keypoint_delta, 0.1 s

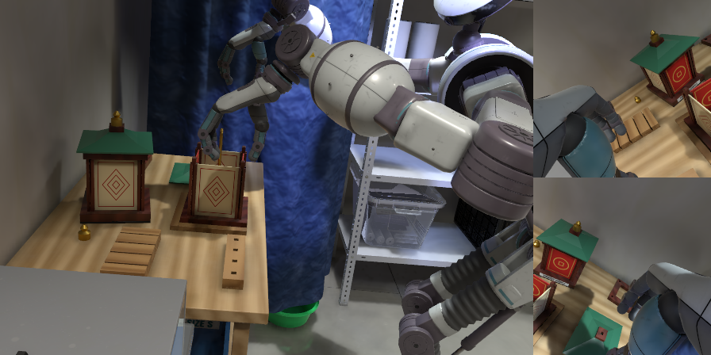R -42 278 1515, 0 100 0, -100 0 -2, 55, tips 21 20 153, 30 96 155, 6 96 155. L -34 348 1054, 0 100 0, 100 0 2, 59, tips 21 -18 153, 30 -98 154, 6 -98 154. Base. Camera 1410, 4 35 93, 100 -10 0

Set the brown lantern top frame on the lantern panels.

R498501501505500499496501499t500500500 L498501500506500501497500501t500500500i500500500m500500500 B507500500
